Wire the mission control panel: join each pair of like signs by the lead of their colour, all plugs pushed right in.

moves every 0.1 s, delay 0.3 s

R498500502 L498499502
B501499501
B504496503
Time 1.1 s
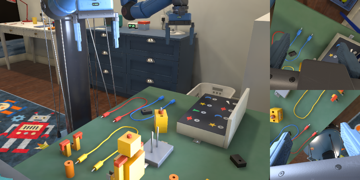C522 R472536416503600495405502468094e421509483 L548552516503600494595495471094e488519577

B507492505
B511488507
L499502499 B515484510
B518480512
B520477514
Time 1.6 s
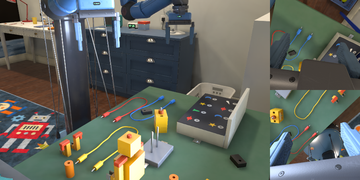C522 R474535413503600495406502467094e422509478 L548552515503600494596496472094e487519574

B523475516
B526473518
B528471519
B529469520
B530468520
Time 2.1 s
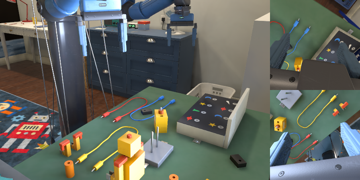C522 R480536399504600496408502461094e425509461 L549552504503600495597495478094e484519560

L499501500 B531467521
B532466522
B531466522
B531467521
B530468520
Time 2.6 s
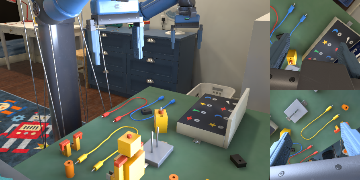C522 R491536379504600496411502454094e431509437 L552552489504600495599496486094e483519540

B528470519
B526472518
B524474517
B522476516
B518479513
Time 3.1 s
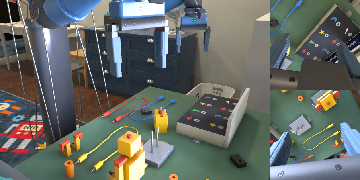C522 R504536361504600496415502447094e439509414 L555552475504600495600496493094e482519521

B514482511
B510486508
B508490506
B507494504
hold
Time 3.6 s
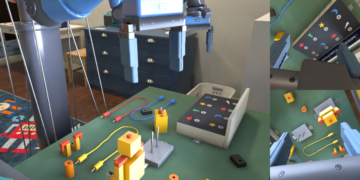C522 R509534351506600496418502443094e448506398 L555551469505600495600495498094e486518507

hold
hold
hold
hold
hold
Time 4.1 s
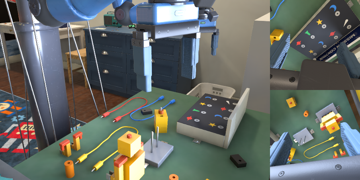C522 R513536349504600497418502442094e450505395 L558552467504600496600496499094e488518505

hold
hold
R500499501
hold
R498499502
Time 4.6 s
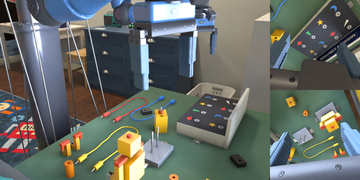C522 R513536349505600497418502442094e449506395 L558552466504600496600496499094e488518505

R494499503499500498500 L496503502501504499500
R491498505497500496500 L493507504502508499500
R488498508494500492500 L492507505503512498500
R486497509491500489500 L493505505504516497500
R484496510490501487500 L494505505505518497500
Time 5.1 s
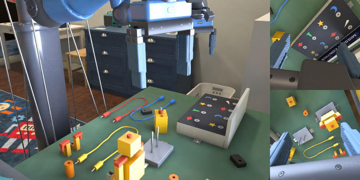C522 R511536350508600494418503442094e446508397 L556554468505600497600495493094e485518506

R484495510490501487500 L495504505505518497500
R485495510490500487500 L495504505505518498500
R486495509490500487500 L496504504505518498500
R486496509490501487500 L496505503505518498500
R485495509490501487500 L495505504506518499500
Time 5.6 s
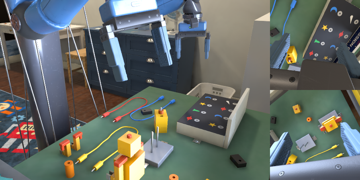C522 R502533356531592476420512442094e428517411 L553556470510599503591492460094e481519508

R485494510490500487500 L495504504506518499500
R485494510490500487500 L495504504506518499500
R484494510490500486500 L495504504506518499500
R484494509490500487500 L495504504506517499500
R486495509491501489500 L495504504507517500500
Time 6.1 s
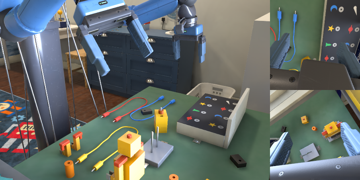C522 R494530361552575460423520439094e406520428 L550559472515598510571496430094e477520509

R488495508493500491500 L496504504507518500497
R491497506496500494500 L496505504507518500500
R494498504 L495504504507517500491
L495504504507517501500
L496504504507517501493
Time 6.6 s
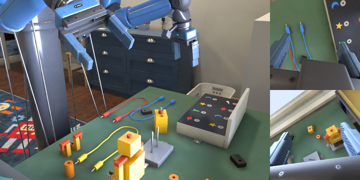C522 R487528365565558450428526436094e388516441 L548562475520597516543506410094e473520512

L496504504508517501500
L495504503508517501493
L495504504508517501500
L495504504508517502494
L495504504508517502500
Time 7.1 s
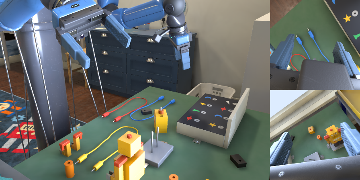C522 R486527366565557450428526436094e387516442 L545564477525594523511521403071e470520514

L496504504509516502493
L495504504509516503500
L495504504509516503493
L495505504509516503500
L495504504509516503493
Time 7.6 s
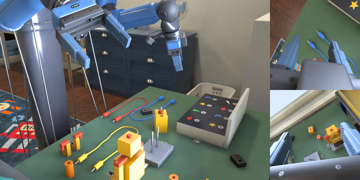C522 R486527366565557450428526436094e387516442 L542566479529591529479536409058e467520516

L495504504509516503500
L495504504509516504495
L495504504510516504500
L496504504510516504497
L496504503510515504500
